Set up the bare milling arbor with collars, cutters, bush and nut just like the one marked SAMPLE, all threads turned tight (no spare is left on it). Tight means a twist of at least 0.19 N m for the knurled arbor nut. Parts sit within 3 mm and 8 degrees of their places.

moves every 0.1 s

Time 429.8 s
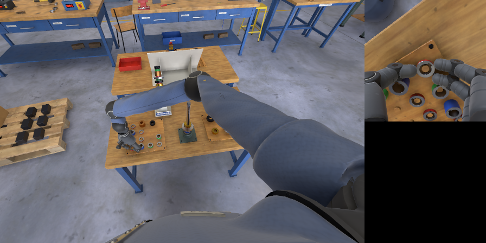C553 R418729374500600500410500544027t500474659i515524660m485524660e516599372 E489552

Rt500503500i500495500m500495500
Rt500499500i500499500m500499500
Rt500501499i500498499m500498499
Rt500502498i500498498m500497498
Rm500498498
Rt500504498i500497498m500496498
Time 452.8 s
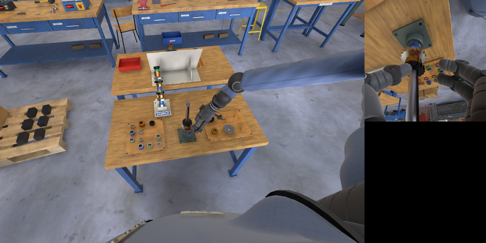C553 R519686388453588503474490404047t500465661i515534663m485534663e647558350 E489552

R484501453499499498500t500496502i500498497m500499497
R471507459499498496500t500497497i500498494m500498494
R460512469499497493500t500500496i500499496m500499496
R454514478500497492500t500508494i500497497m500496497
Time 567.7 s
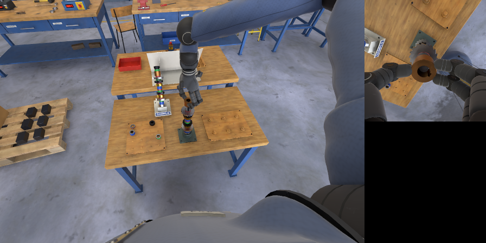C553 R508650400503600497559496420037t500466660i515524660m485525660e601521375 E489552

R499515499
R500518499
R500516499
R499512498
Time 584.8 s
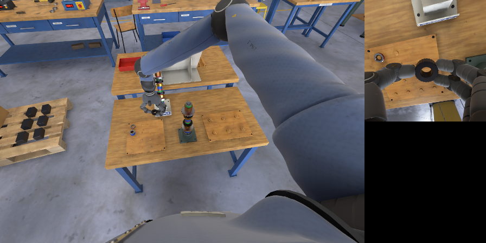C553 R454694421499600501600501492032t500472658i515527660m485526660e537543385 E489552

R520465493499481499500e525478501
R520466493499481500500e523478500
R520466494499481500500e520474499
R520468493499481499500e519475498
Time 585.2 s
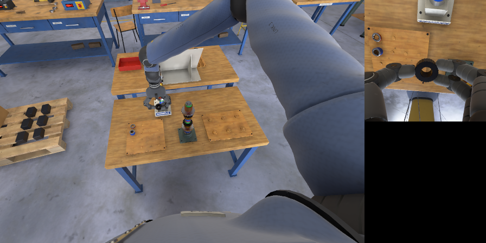C553 R464678418499600501598501522032t500472658i515527660m485526660e549530385 E489552

R520469492499482499500e525483498
R521469491500482500500e529487498
R523470491500481500500
R524471491499481499500
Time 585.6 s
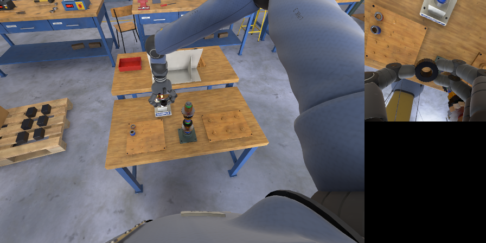C553 R473666415499600501587501549032t500472658i515527660m485526660e561521383 E489552

R525471490499481499500
R526471489499482499500
R527472489500482499500
R529473488500482500500
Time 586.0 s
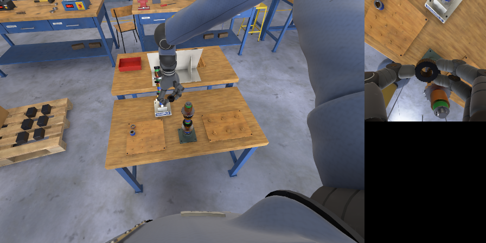C553 R485654411499600501570500572032t500472658i515527660m485526660e573508379 E489552

R532474486499481500500
R535476485499481499500
R538478482499482499500e532478484
R538482481499484499500e534483484
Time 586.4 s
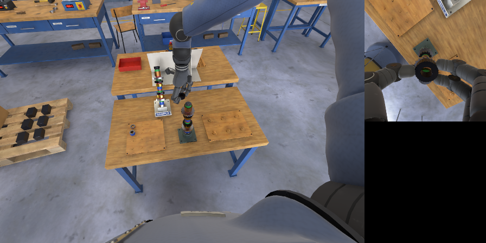C553 R501644404499600500546500589032t500472658i515527660m485526660e588497372 E489552

R532487483500487499500e535498488
R524492487500491499500e533509493
R513496493e519510498
R503498497499499499500
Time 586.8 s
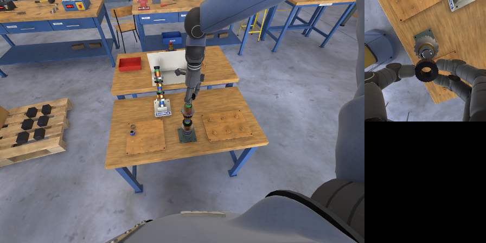C553 R512640399499600501533500594032t500472658i515527660m485526660e600498369 E489552

hold
hold
R495504500
R492511502500500499500
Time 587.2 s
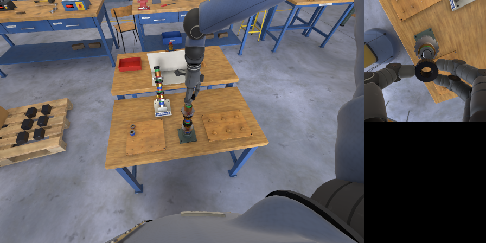C553 R511641399500600500533500594032t500472658i515527660m485526660e599498369 E489552

R490514503500500498500
R490514502
R493512500500500499500
R497508499
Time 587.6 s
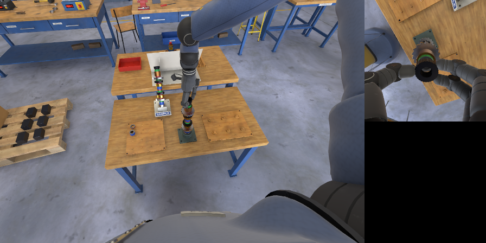C553 R508648400502600499533500595032t500472658i515527660m485526660e593503373 E489552

R499503498
hold
Rm500493497
hold
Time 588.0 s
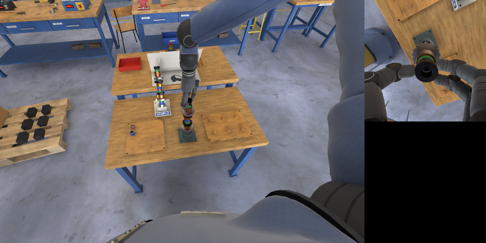C553 R508649400502600499533500595032t500472658i515527659m485526660e592503373 E489552

R499499499500504500500
R498499499500521500500
R498499499500539500500e506513502
R498499500500547500500
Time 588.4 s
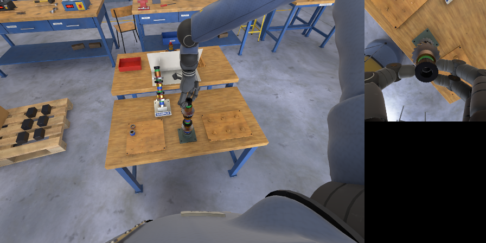C553 R508649400502600499560500580032t500472658i515527659m485526659e594506374 E489552

R498499500500549500500
R498499500500549500500e509516502
R498499500500548500500
R498499500499548500500t500508497i500493498
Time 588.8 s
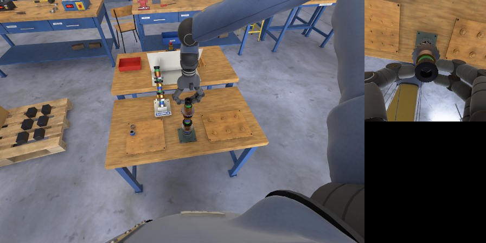C553 R507649401501600498598500517032t500472658i515527659m485526659e598512374 E489552

R499499500499549500500e510515501
R499499500500548500500
R499499500500547500500
R500499500500547500500e508514500
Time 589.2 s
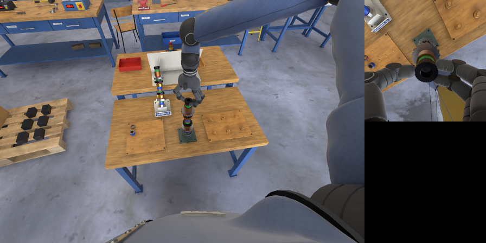C553 R507649401499600498589500454032t500472658i515527659m485526659e602518374 E489552

R500499500500547500500
R499499500500546500500e507513500
R500499500500546500500
R500499499500547500500e508510499
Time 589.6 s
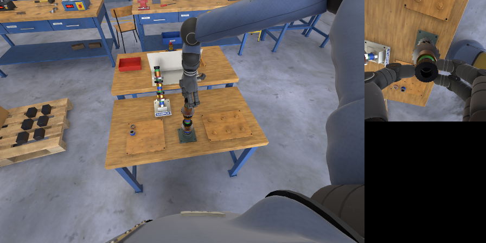C553 R508649401498600499527500404032t500472658i515527659m485526659e605523374 E489552

R500499499500546500500
R500498499500546500500
R500498499500546500500e506512500
R500499498500546500500
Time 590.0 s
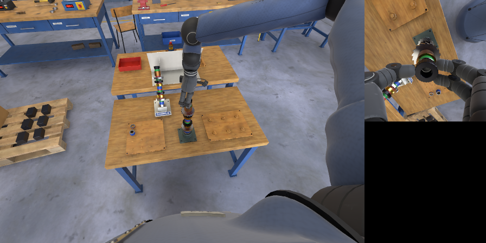C553 R508649401498600501466500406032t500472658i515527659m485526660e607527374 E489552

R500499498500546500500i500494499e505509500
R499499498500547501500
R499499498500546500500e502510501
R499499497499546500500t500507497
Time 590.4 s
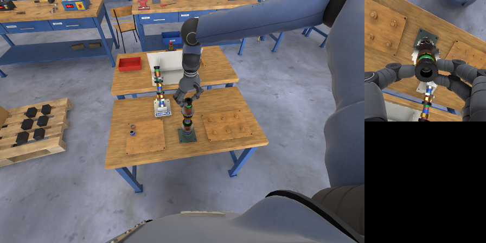C553 R508649401499600502413500451032t500472658i515527659m485526660e608531375 E489552

R499499498500546500500e500509501
R499499498500547500500m500494497
R498499497500547500500e500508501
R498498498500546500500
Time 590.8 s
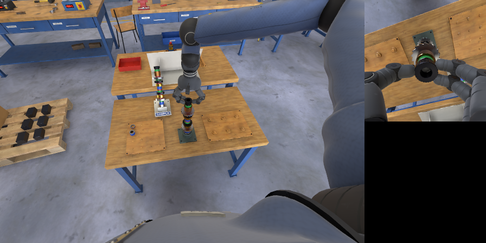C553 R508649401501600502405500530032t500472658i515527659m485526659e608534375 E489552

R498498498500546500500
R498499498500546500500e499508501
R497499498500545500500e498501501
R497498498500545500500e494491501
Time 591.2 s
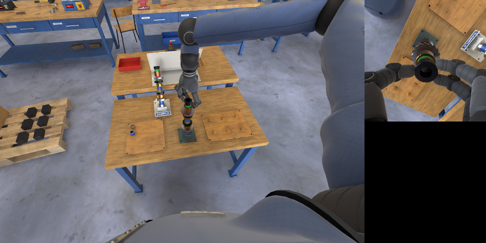C553 R508649400502600501447500585032t500471658i515526659m485525659e607536375 E489552

R497499498500540500500t500505498i500497499m500496498e495493501
R497498498500523500500t500502500i500499500m500499500e498493500
R498498498500507500500t500499500i500501500m500501500
Rt500498500i500503500m500502500
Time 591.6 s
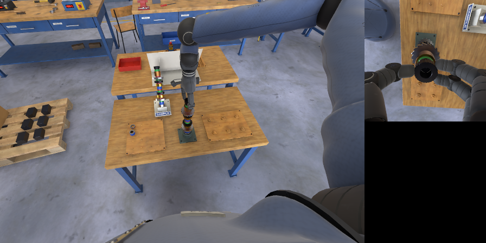C553 R508649400502600500482500598033t500471659i515526660m485526660e606533376 E489552

R499498499t500496500i500504500m500503500
Rt500496500i500504500m500503500e499497500
hold
Rt500499500m500502500
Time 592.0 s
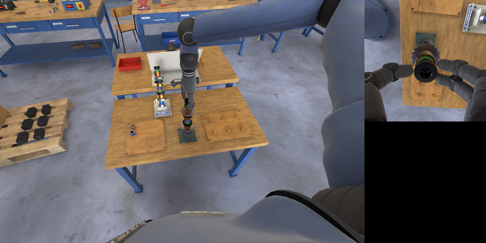C553 R508649400502600500482500598042t500467658i515531660m485530660e605531376 E489552

R499498498501496500500m500502500
R499498498501479500500
R500498499500461500500
R500498499500455500500e502492498
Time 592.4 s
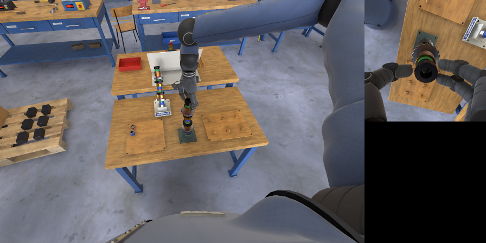C553 R508649400502600501452500588043t500466658i515532660m485532660e606531375 E489552

R500498499500454500500
R499498499500454500500
R499498499500454500500e499493499
R500498499500454500500
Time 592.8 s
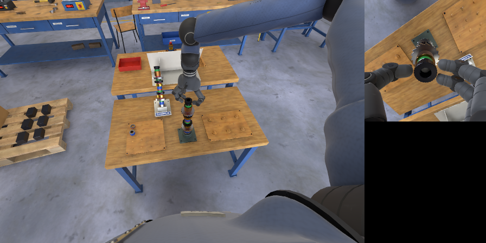C553 R508649401500600501410500543043t500466658i515532660m485532660e605526375 E489552

R499498499500454500500e499493499
R500499499500454500500
R499498499500454500500e498491499
R499498499500455499500
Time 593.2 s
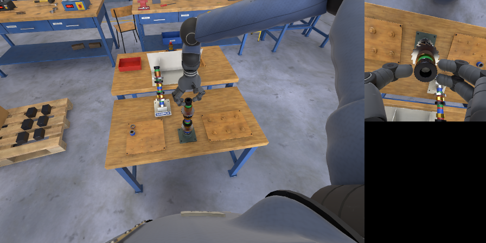C553 R508649401499600501406500465043t500466658i515532660m485532660e605522374 E489552

R499498499500454499500
R499498499500454500500e496491499
R499498499500454500500
R499498499500454500500
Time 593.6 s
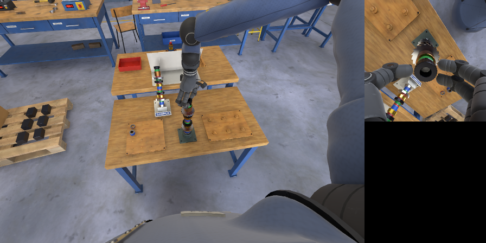C553 R508649401500600500445500416043t500466658i515532660m485532660e602517374 E489552

R499499499501454500500e496490499
R499498499501454500500
R499498498500454500500
R499499499500453500500e495490499
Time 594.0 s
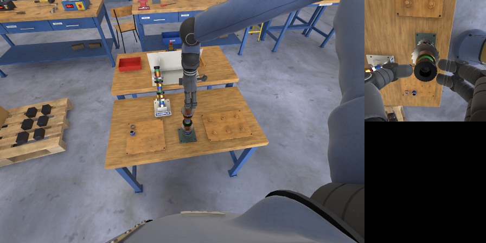C553 R508648401500600500513500401043t500466658i515532660m485532660e600513374 E489552

R499499499501453500500
R498498498501452500500
R498498498501452500500e493490499
R499499498500452500500
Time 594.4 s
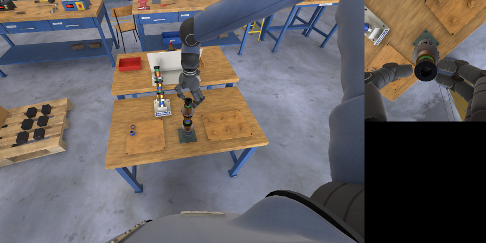C553 R508649401500600500583500444043t500466658i515532660m485532660e597507373 E489552

R499499498500452500500
R500498498501452500500e492488498
R499498498501452500500
R499498498500453500500
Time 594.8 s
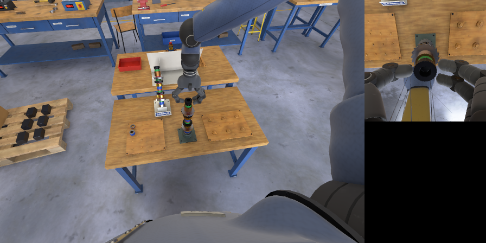C553 R508649401500600500599500514043t500466658i515532660m485532660e593501372 E489552

R499498498500452500500e490488498
R500499499500452500500t500502500i500499500m500498500
R500499499500452500500t500503500m500499500
R499499498500453500500t500502500e490489498
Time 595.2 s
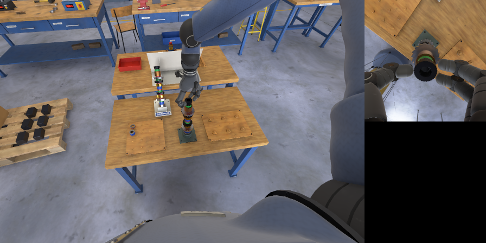C553 R508649401500600499562500578041t500468658i515531660m485531660e589495371 E489552

R499498498501464500500m500499500
R500498499501483500500
hold
hold
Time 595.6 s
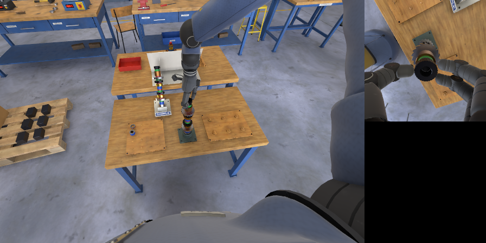C553 R508648401500600500533500594039t500469658i515531660m485530660e587492370 E489552

Rt500504500i500496500m500495500
hold
R498498498t500499500i500496500
Rt500502499i500499500m500499499
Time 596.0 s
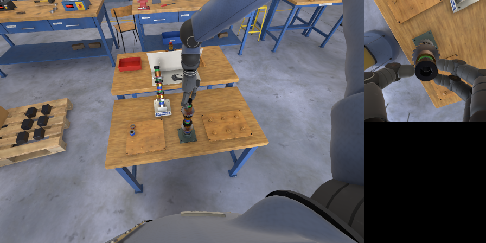C553 R508648401500600500533500594035t500470659i515528660m485527660e587492370 E489552

Rt500508496i500494497m500494497
Rt500511495i500492497m500492496
R499498499500511500500i500493497m500493497e508512503
R499498499500531500500t500510497i500493498m500492497
R499498499500544500500t500509497
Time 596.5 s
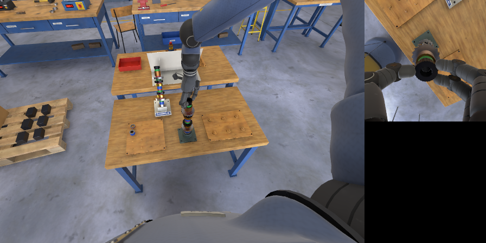C553 R508648401500600500554500584032t500472658i515527659m485526660e590495371 E489552

R499498499499548500500t500510496i500492497m500491497
R499498500499549500500
R499499500500548500500e509515503
R499499500500548500500t500509497i500494498m500492497
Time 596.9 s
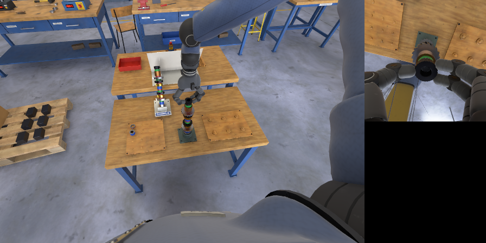C553 R508648401500600500597500526032t500472658i515526659m485526660e594502372 E489552

R499498500500548500500t500508497m500493497
R500499500500548500500t500507497e509514502
R500499499500548500500i500495498
R500498499500548500500m500494498
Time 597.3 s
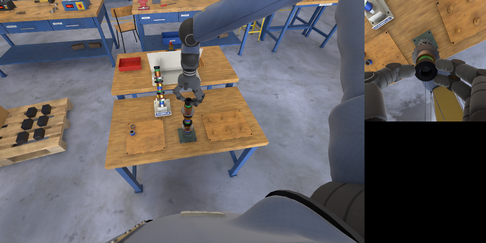C553 R508649401500600500592500462032t500472658i515526660m485526660e597508374 E489552

R500498499500549500500t500507497e510513501
R500498499500549500500
R501499499500548500500
R500499498500546500500t500506497e508513501
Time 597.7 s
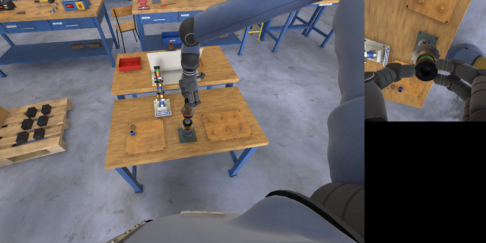C553 R508649401500600500541500409032t500472658i515526660m485526660e601514374 E489552

R500499498500546500500
R500499498500546500500e506512501
R500498498500546500500
R500498498500546500500e505513501
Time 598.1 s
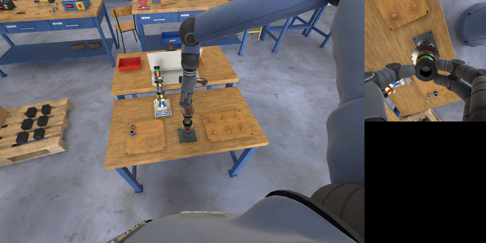C553 R508649401500600500462500407032t500471658i515526660m485526660e603519374 E489552

R500498498500546500500
R500498497500546500500e505510500
R499498497500546500500
R499498497500546500500
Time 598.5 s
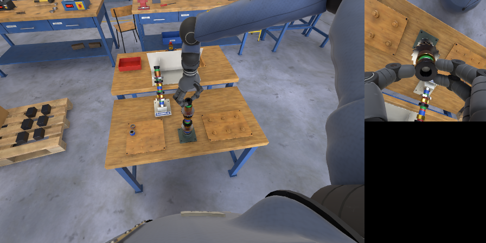C553 R508649401500600500411500454032t500471658i515526660m485526660e605523374 E489552

R499498497500546500500e503511501
R499498497500546500500
R498498497500546500500e502511501
R498498498500546500500
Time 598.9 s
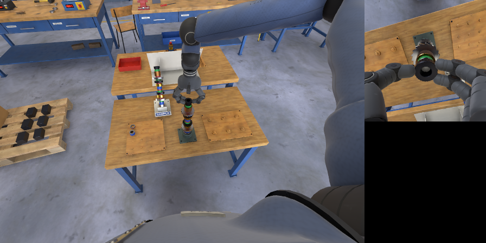C553 R508649401500600500403500524032t500471658i515526660m485526660e606528375 E489552

R498498498500546500500e503508500
R498498498500546500500
R497498498500546500500
R497498498500546500500e502510501
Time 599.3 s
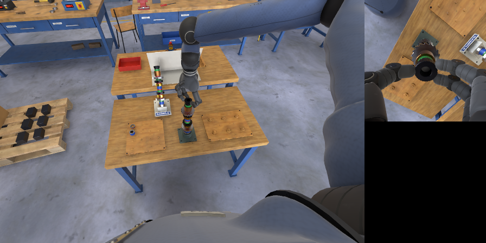C553 R508649401500600500443500582032t500471658i515526660m485526660e607531375 E489552

R497498498500544500500t500505499i500497499m500495498
R497498499500528500500t500502499i500499499m500498499e501501500
R498497499t500499500i500501500m500501500e501493499
R498497499500501500500t500498500i500502500m500502500e501493499
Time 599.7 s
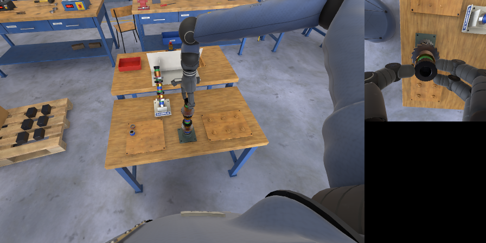C553 R508649400500600500482500598034t500470659i515527660m485526660e607532375 E489552

Rt500497500i500503500m500504500
Rt500496500i500504500m500504500
hold
Rt500499500m500503500
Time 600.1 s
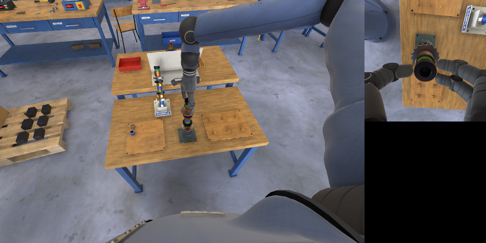C553 R508648401500600500483500598042t500466659i515531660m485530660e607531375 E489552

R499499498500495500500i500501500
R499499498500478500500i500501500
R499498498500462500500e498495500
R499498498500455500500
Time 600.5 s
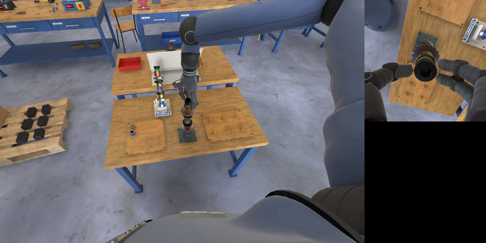C553 R508649400500600500452500588043t500467658i515532660m485532660e606529375 E489552

R499499499501454500500e499492499
R500500499501453500500
R500498499500454500500
R500498499500455500500e496492500
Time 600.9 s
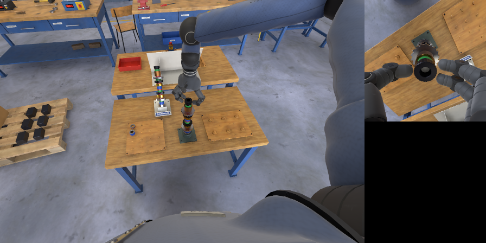C553 R508649401500600500410500543043t500467658i515532660m485532660e606526375 E489552

R500499499501454499500
R499499499501454500500e497491499
R499499499500454500500
R500498499500454500500
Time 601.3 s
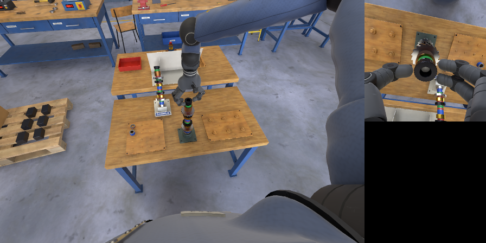C553 R508649401500600500406500465043t500467658i515532660m485532660e604521374 E489552

R499498499500454500500e495492500
R499499499501454500500
R499499499501454500500e496489499
R499499498500454500500
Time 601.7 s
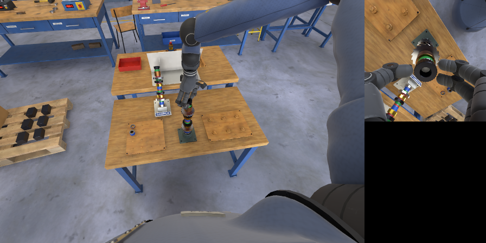C553 R508649401500600500452500412043t500467658i515532660m485532660e602516374 E489552

R499498499500454500500
R499499499501453500500e495491499
R499498499501452500500
R499498498501452500500
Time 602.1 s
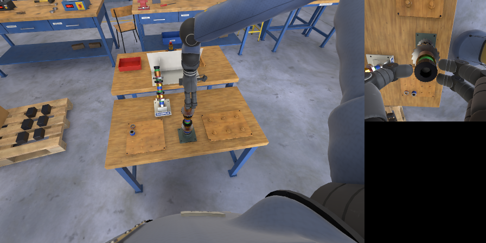C553 R508649401500600500523500403043t500467658i515532660m485532660e599511374 E489552

R499499498500452500500e493489499
R499498499500452500500
R499498499501452500500
R498499498501452500500e492489499
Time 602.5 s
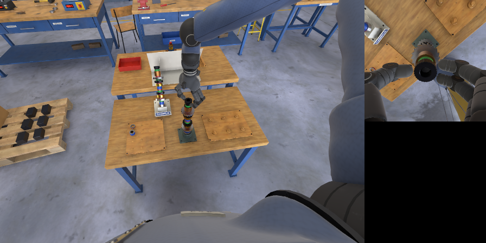C553 R508649401500600500578500437043t500467658i515532660m485532660e597506373 E489552

R499498498500452500500
R499498498500451500500
R499499498501452500500e492488498
R499498498501452500500
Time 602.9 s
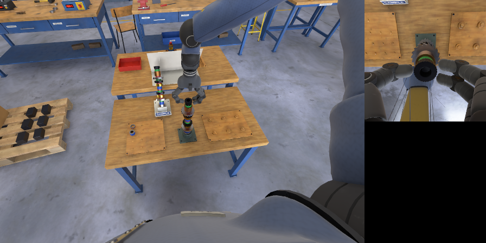C553 R508649401500600500599500516043t500467658i515532660m485532660e592499372 E489552

R499498498500452500500
R500498498500452500500t500502500i500498500m500498499e490489498
R499499498500452500500t500503500i500499500
R499499498500452500500t500502500i500499500m500498500
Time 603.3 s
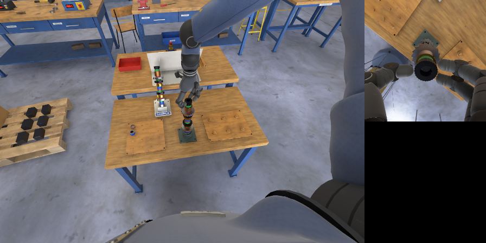C553 R508649401500600500568500573041t500468658i515531660m485532660e587493371 E489552

R500498499500466500500t500502500i500499500m500499500
R499498499500485500500t500499500
Rt500499500
Rt500500501
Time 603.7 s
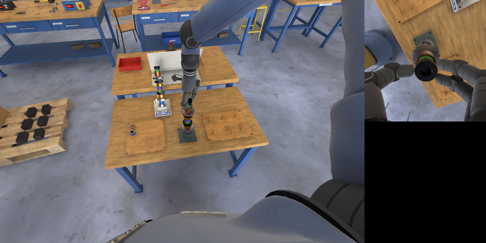C553 R508649401500600499533500594039t500469658i515530660m485530660e585491371 E489552

Rt500505500i500495500m500495500
hold
Rt500500499i500501500m500501500
Rt500504498i500498499m500498499
Rt500510495i500493497m500493497
Rt500515493i500488495m500488495
